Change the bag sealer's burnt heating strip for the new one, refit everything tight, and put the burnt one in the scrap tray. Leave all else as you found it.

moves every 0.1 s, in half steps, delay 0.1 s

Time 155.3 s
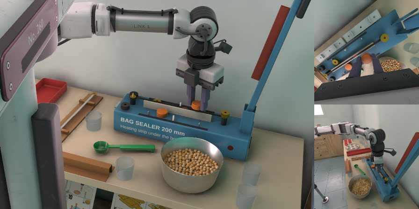C531 R535646492507599511587500450029e440590479

R477524500500456497500
R487528500502478499500
R496526501
R500526500500498500500
R500526500
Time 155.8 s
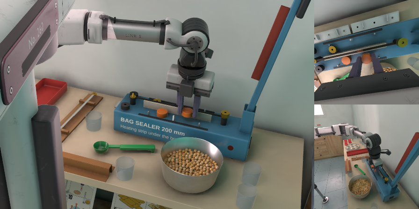C531 R532653492506599514595499469029e438594479

R500522500e500506500
R500518500e500502500
R500510500
hold
hold
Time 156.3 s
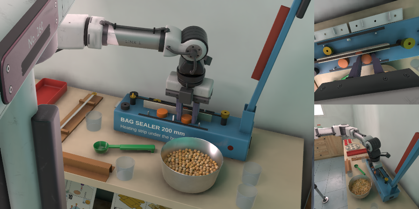C531 R532657492506599514595499470029e438595479

R500502500500500500510
R500502500500500500509
hold
hold
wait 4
R500490497
